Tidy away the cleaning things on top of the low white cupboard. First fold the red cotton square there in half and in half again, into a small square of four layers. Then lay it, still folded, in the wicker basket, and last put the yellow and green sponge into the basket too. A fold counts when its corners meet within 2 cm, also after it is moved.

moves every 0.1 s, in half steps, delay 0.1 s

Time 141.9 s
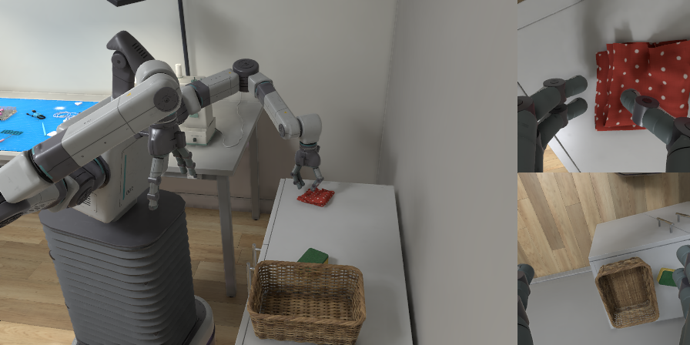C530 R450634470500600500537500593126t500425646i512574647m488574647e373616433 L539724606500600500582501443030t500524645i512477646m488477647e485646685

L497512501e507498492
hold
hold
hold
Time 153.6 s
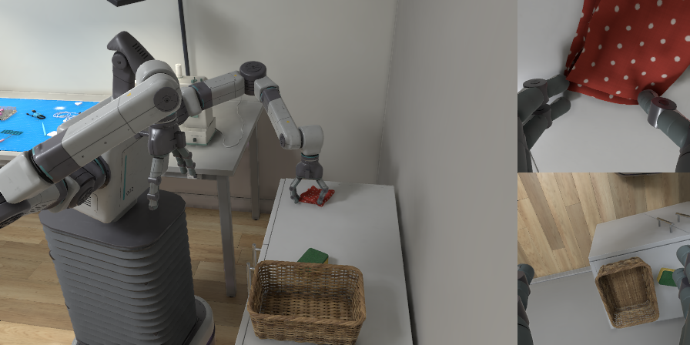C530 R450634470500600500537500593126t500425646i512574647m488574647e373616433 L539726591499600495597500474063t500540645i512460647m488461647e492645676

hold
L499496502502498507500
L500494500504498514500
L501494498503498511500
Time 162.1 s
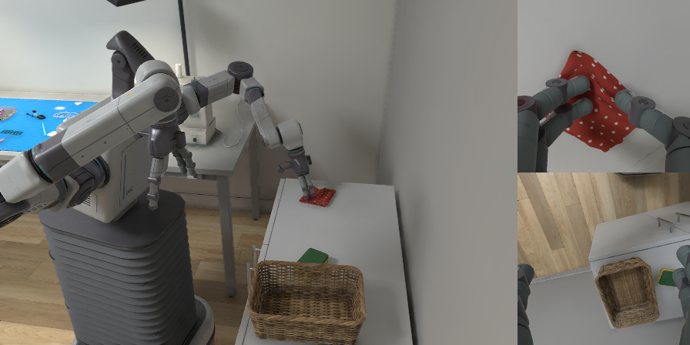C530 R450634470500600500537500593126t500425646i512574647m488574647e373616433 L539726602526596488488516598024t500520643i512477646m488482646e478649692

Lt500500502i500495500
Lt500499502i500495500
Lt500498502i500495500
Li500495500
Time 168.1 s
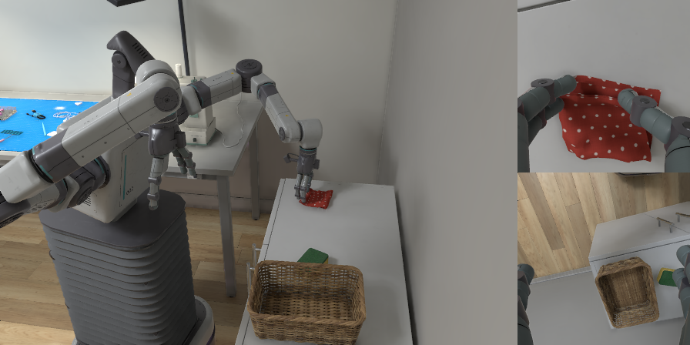C530 R450634470500600500537500593126t500425646i512574647m488574647e373616433 L536722599495600497541505591044t500522645i512467646m488454647e488643681

L498468499
L498488499
hold
hold
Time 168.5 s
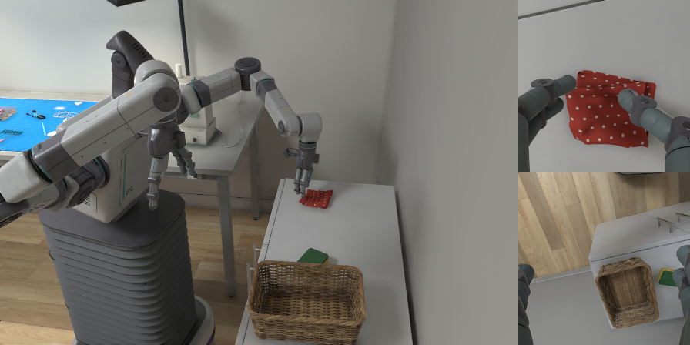C530 R450634470500600500537500593126t500425646i512574647m488574647e373616433 L536718598496600497541505591044t500522645i512467646m488454647e488642681

L505508506498506487500
L512518510495510475500
L511526512493510475500
L508528509491508481500
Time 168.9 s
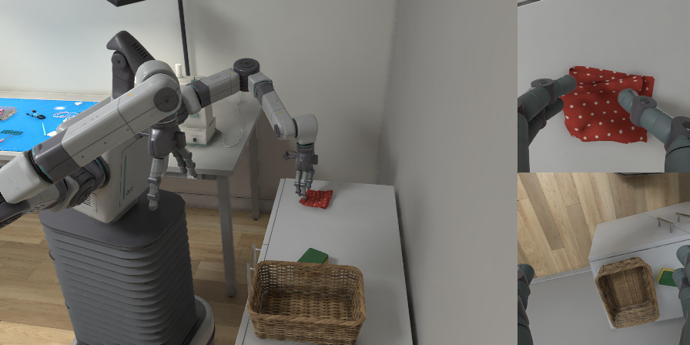C530 R450634470500600500537500593126t500425646i512574647m488574647e373616433 L539723600509599493547501588044t500522645i512467646m488454647e485645685

L505526506492506487500
L501522503494502494500
L498512499
hold
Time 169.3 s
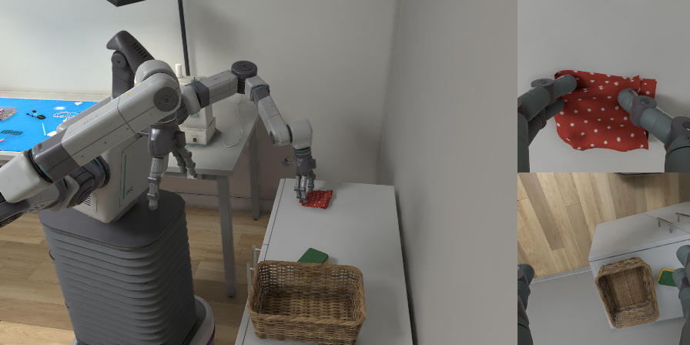C530 R450634470500600500537500593126t500425646i512574647m488574647e373616433 L540726600514599490548503588044t500522645i512467646m488454647e483647688

hold
Lt500507501
L497500501
hold
Lt500507500
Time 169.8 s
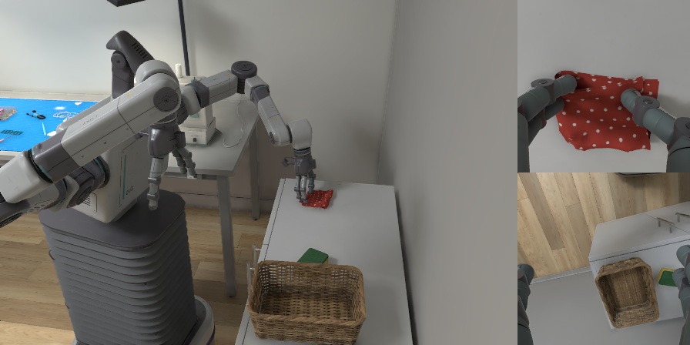C530 R450634470500600500537500593126t500425646i512574647m488574647e373616433 L540726600514599490548502588048t500526645i512467646m488454647e483647688

Lt500507500
Lt500507500
hold
hold
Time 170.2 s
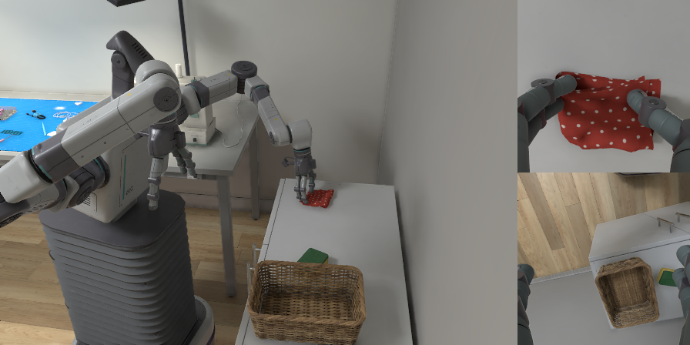C530 R450634470500600500537500593126t500425646i512574647m488574647e373616433 L540726600514599490548503588054t500532645i512468646m488454647e483647688

hold
Lt500509501
hold
hold
hold
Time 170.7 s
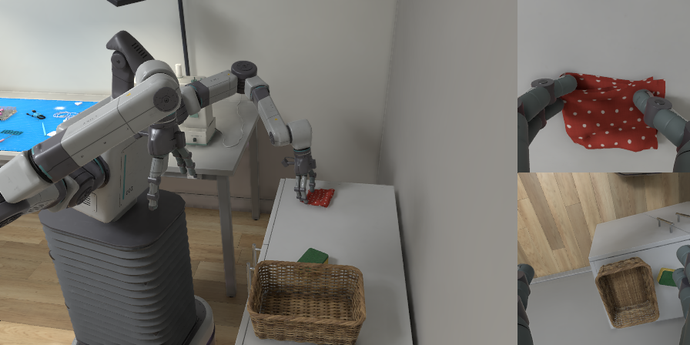C530 R450634470500600500537500593126t500425646i512574647m488574647e373616433 L540726600514599490548502588061t500539645i512468646m488454647e483647688

hold
Lt500502500
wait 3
L497488501
L497474501
L505454497507500511500
L508444494515500519500e536462452
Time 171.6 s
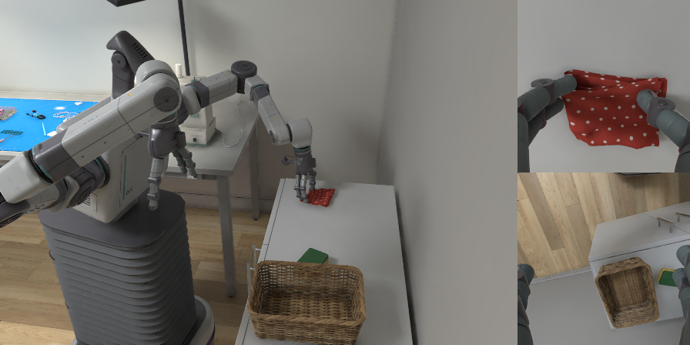C530 R450634470500600500537500593126t500425646i512574647m488574647e373616433 L540723600513599490548503588062t500540646i512467646m488454647e483646687

L507456492512500516500
hold
hold
hold
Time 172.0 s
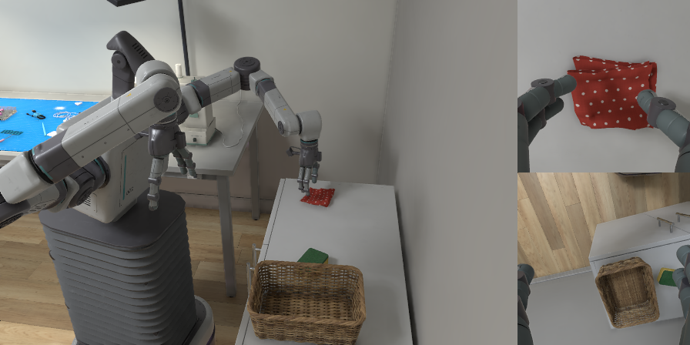C530 R450634470500600500537500593126t500425646i512574647m488574647e373616433 L541717599504600497548501588062t500540646i512467646m488454647e487642682

L504494501500486500500t500496500i500504500m500503500
L509494497499470502500t500490500i500505500m500509500
L516492495499454504500t500488500m500512500
L520490496499444504500t500488500i500505500m500512500
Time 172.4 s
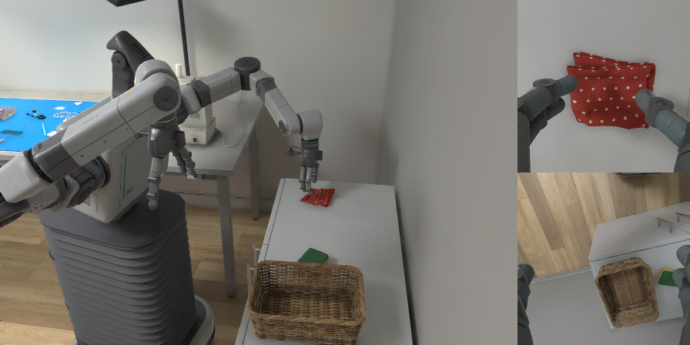C530 R450634470500600500537500593126t500425646i512574647m488574647e373616433 L542716599503600497535502594052t500534646i512471646m488459647e488642681

L522488496499438502500t500495500i500505500m500512500e516490476
L523488494499434502500t500495500i500505500m500512500e517490474
L523488494499432502500t500496499i500502500m500502499e517492474
L523488494499434504500t500498500i500501500m500502500e517492472
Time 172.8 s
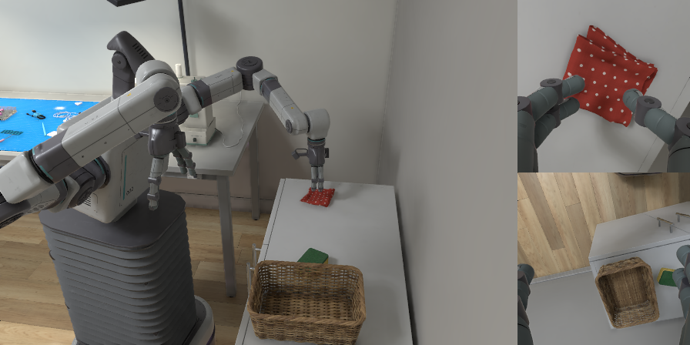C530 R450634470500600500537500593126t500425646i512574647m488574647e373616433 L548714598502600498483503599033t500525645i512476646m488473647e490640677

L523488494501434503500m500501500e517494472
L525486495501432503500t500497499i500503499m500505499e515490473
L523490494501432503500t500500501i500501500m500502500e515490471
L525488495499432502500t500499500m500501500
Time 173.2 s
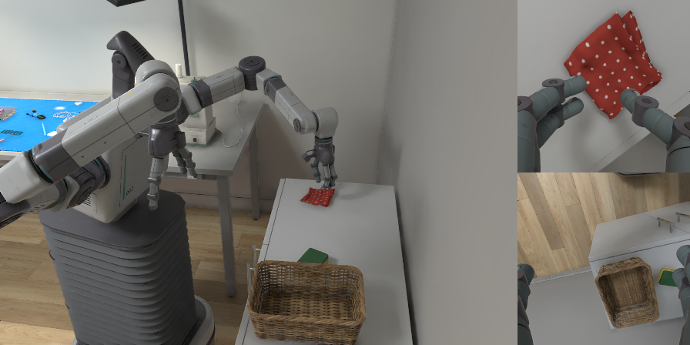C530 R450634470500600500537500593126t500425646i512574647m488574647e373616433 L553712597501600499444501583030t500523645i512477646m488475646e493638672

L520490496499438502500t500501500m500502500
L520488498502444501500t500501500m500502500
L516490497502454501500
L511492497500464500500
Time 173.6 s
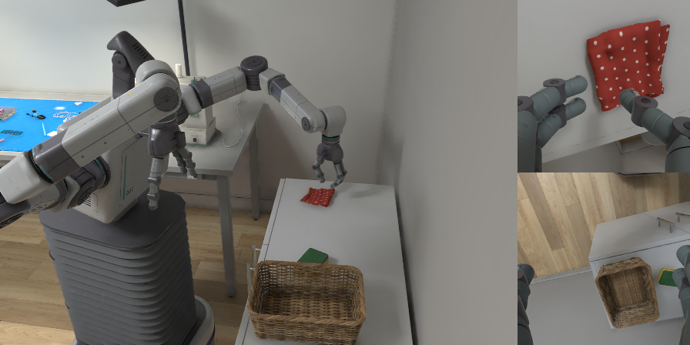C530 R450634470500600500537500593126t500425646i512574647m488574647e373616433 L558711595500600500413500549030t500524646i512477646m488477646e495637668

L504496499500480500500
Le503494490
hold
hold
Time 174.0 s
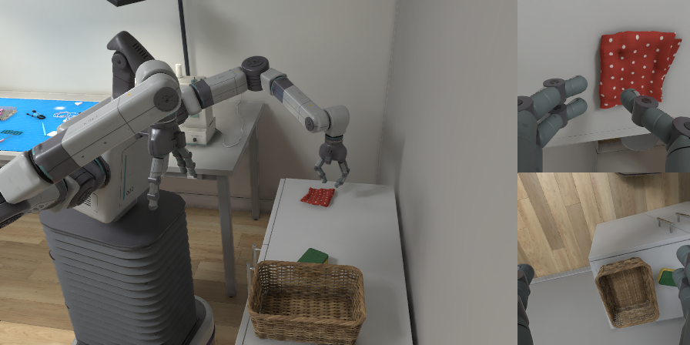C530 R450634470500600500537500593126t500425646i512574647m488574647e373616433 L559710595500600500409500541030t500524646i512477646m488477646e495636667

L494514498
L493530496
L492544493
L494546494
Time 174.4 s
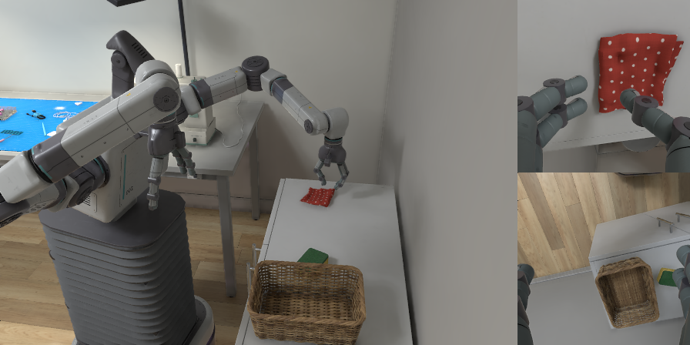C530 R450634470500600500537500593126t500425646i512574647m488574647e373616433 L558715594500600500409500541030t500524646i512477646m488477646e496639667

L495544496
L496538499
L496530499e508510488
L498520499e505502489
